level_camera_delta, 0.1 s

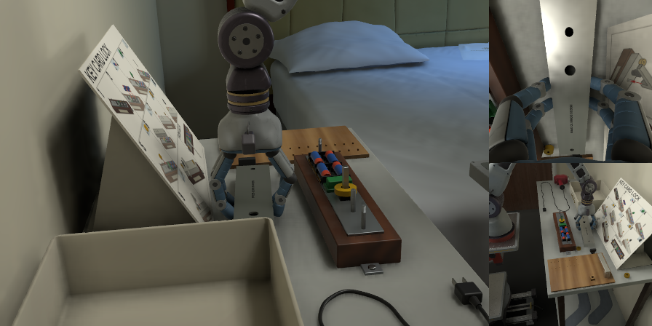R -7 380 819, 0 100 0, -100 0 0, 52, tips 19 -34 146, 18 34 146, -18 34 146, -18 -34 146. Camera 1205, -2 36 93, 100 5 0

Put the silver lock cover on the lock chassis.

R500494500500500500485t500525492i500463487m500463487r500537487
